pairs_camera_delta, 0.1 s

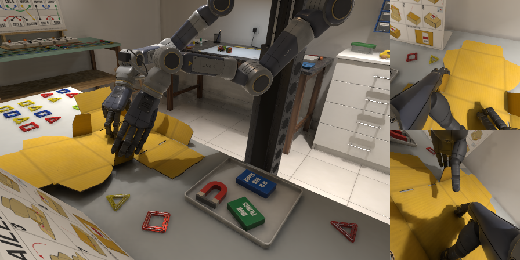R -245 -6 838, -4 89 45, -30 42 -85, 92, tips 15 -9 123, 23 99 126, 6 96 124, -10 41 65, -21 40 59. L -201 4 711, -51 56 66, 10 -72 69, 96, tips 15 37 106, 24 -132 106, 4 -132 107, -12 -131 105, -30 -124 84. Base. Camera 1209, 3 -88 -47

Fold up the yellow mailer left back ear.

R: position x=+0 y=+16 z=+13 rotation rx=+0.0 ry=+0.1 rz=-0.3 grip=-15 thumb thumb_x=+1 thumb_y=+5 thumb_z=+1 index index_x=+0 index_y=+0 index_z=+0 middle middle_x=+0 middle_y=+1 middle_z=+2 ring ring_x=+0 ring_y=+0 ring_z=-1 little little_x=+0 little_y=+0 little_z=+0 | L: position x=+8 y=-9 z=+10 rotation rx=-1.0 ry=-0.6 rz=+2.2 thumb thumb_x=+0 thumb_y=+0 thumb_z=+0 index index_x=-4 index_y=+3 index_z=+1 middle middle_x=+0 middle_y=+1 middle_z=+1 ring ring_x=+0 ring_y=+0 ring_z=+0 little little_x=+0 little_y=-1 little_z=-1 | base forward=+0 left=+0 turn_left=+0.0
